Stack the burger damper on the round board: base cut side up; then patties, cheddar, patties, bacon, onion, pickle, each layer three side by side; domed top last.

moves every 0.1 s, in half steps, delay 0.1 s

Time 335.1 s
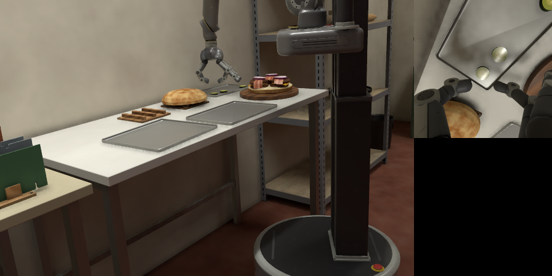C517 R501592787499600500598501480042t500466657i530625657m500531660r470625657e517458712

R499552497502510501500
R498540499
R502530501
R502522501
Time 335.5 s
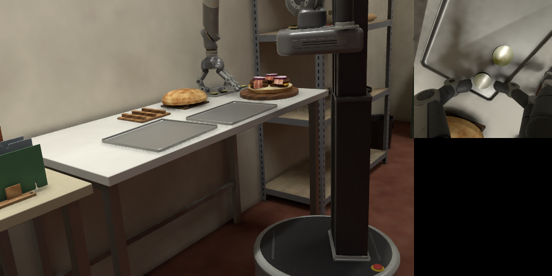C517 R501603786499600500597501475042t500466657i530625657m500531660r470625657e514465715

hold
R501502498
Rt500505500m500496500
Rt500506500m500495500
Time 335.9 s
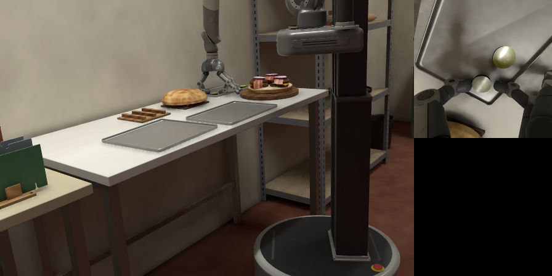C517 R501605786499600501597501475041t500467657i530625657m500531660r470624657e514467715

Rm500495500
Rt500503500m500496500
Rt500499500i500499501m500497499r500499501
Rt500501499i500495505m500495498r500494505
Rt500502499i500493506r500493506
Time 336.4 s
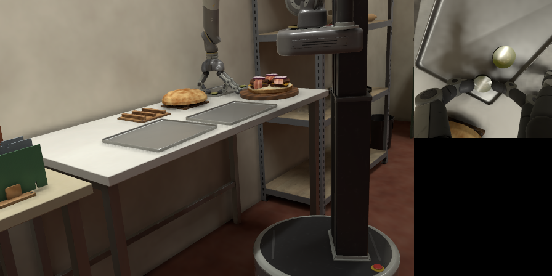C517 R501605786499600501597501475032t500471658i530625657m500527660r470624657e514467715

Ri500492507r500492506
Ri500494504m500496499r500492506
Rt500503499i500497503r500492506
Ri500497502r500492505
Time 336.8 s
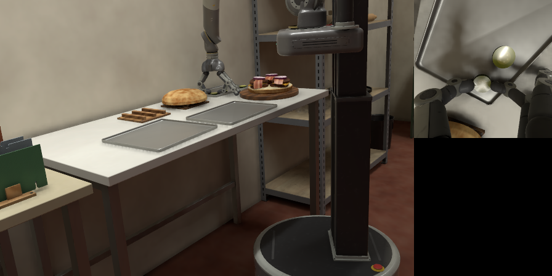C517 R501605786499600501597501475030t500471657i530616665m500525659r470615664e514467715

Ri500493505r500492505
Rr500492505
hold
R497502501i500497502
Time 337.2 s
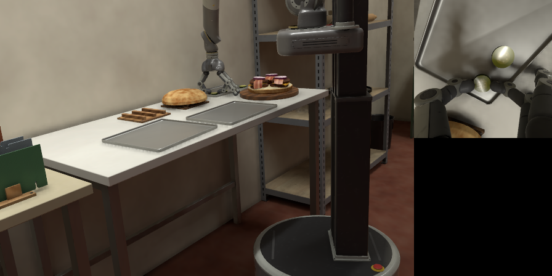C517 R502604786499600500597501475029t500472657i530612667m500524659r470611667e514467715

R497500501t500502500i500498501r500495503
Ri500499500m500498500r500497502
R497498501r500499501
Ri500499501
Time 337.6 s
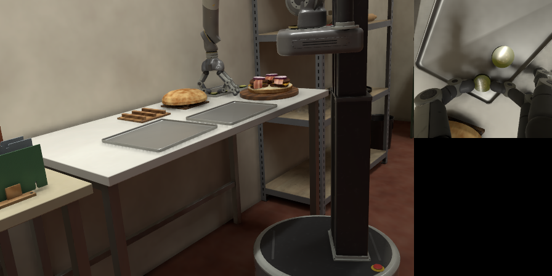C517 R502604786500600500597500475029t500472658i530611668m500524659r470609668e514467715

R500496500r500501500
R500494500i500500499r500501499
R500494500i500501499
R500492500r500501499
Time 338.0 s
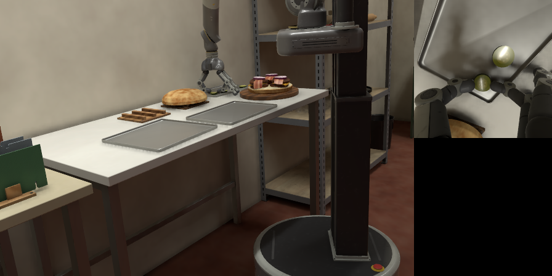C517 R501603786499600501597501475029t500472658i530610668m500524660r470611668e514466715

R500490500i500502499r500502499
R500482500i500502499r500502499
R500476500r500502499
R500474500i500501499
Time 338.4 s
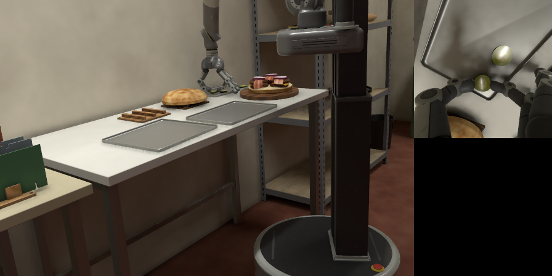C517 R501601786499600501597502475029t500472658i530613667m500524660r470612667e515465714

R501478498r500501499
R500486500i500501499
Rr500501499
Ri500501499
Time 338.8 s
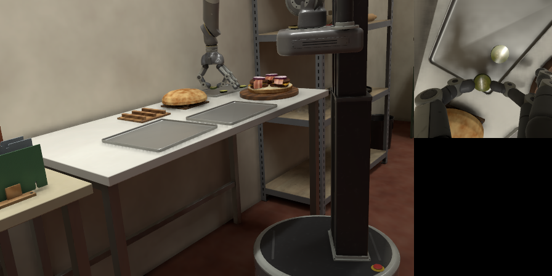C517 R501596786499600501597502475029t500472658i530613666m500524660r470614666e515461713

hold
R501498498
R504480498i500501500
R512456495500498500500r500501499
R524430491500496500500
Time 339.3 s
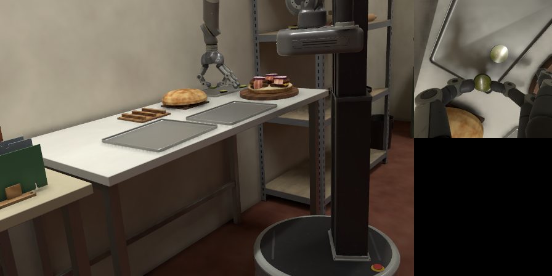C517 R502594786499600501597502475029t500472658i530615665m500524660r470614665e516460712

R533414487498494499500
R546412480498490499500i500501499
R558418476498488499500
R572430470498488499500
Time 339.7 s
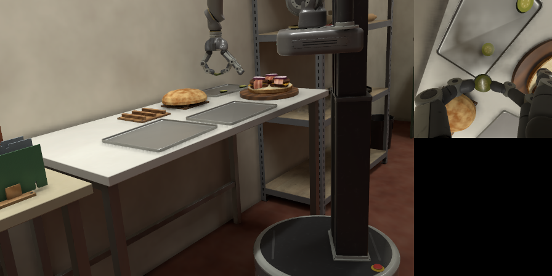C517 R509577783498600501598502480029t500472658i530615665m500524660r470615664e522446706

R583444464498486499500
R591462462499482497500r500501500
R596478461499482497500
R597490459498482499500
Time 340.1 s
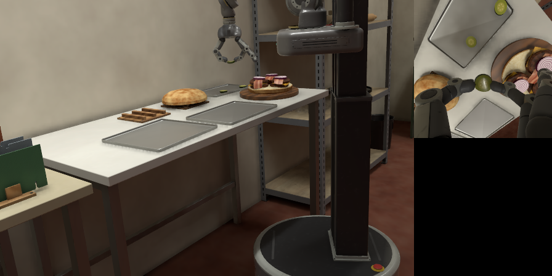C517 R526565776499600501600501491029t500472658i530616664m500524660r470616664e533431700

R598496457498482499500r500500499
R598500457499484497500r500501499
R597500459499484497500r500500499
R597500459499482497500
